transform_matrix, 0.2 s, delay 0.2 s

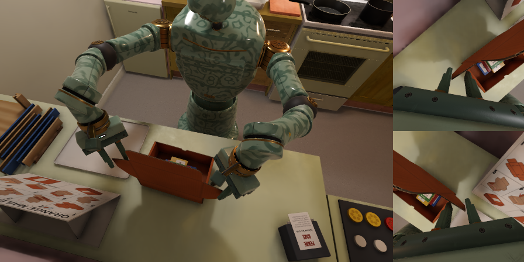R 740 -149 188, 20 26 -95, 76 -65 -2, 31. L 737 150 187, 22 -25 -94, -75 -66 0, 30. Base. Camera 928 124 711, -56 -13 -82, -28 96 4
right matrix: 0.618 0.760 0.200 0.740 0.715 -0.649 0.258 -0.149 0.326 -0.017 -0.945 0.188; gripper: 0.031
left matrix: 0.620 -0.753 0.220 0.737 -0.711 -0.658 -0.246 0.150 0.330 -0.004 -0.944 0.187; gripper: 0.030
base: 0.000 0.000 0.000

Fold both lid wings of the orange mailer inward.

right matrix: 0.766 0.589 0.256 0.718 0.564 -0.808 0.171 -0.145 0.307 0.013 -0.951 0.184; gripper: 0.020
left matrix: 0.730 -0.579 0.363 0.715 -0.537 -0.814 -0.221 0.146 0.424 -0.033 -0.905 0.183; gripper: 0.023
